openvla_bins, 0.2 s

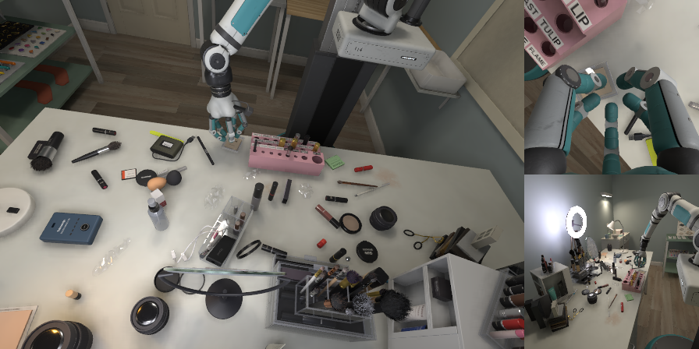R -111 -133 812, 5 71 70, -100 5 3, 30, tips 0 -24 145, 22 -7 145, 14 18 145, -13 18 145, -22 -7 145. Base. Camera 661, 14 -59 -80

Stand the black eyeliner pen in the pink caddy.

99 147 118 147 119 153 59 128 128 128 128 128 128 128 128 128 128 128 128 128 128 128 128 128 128
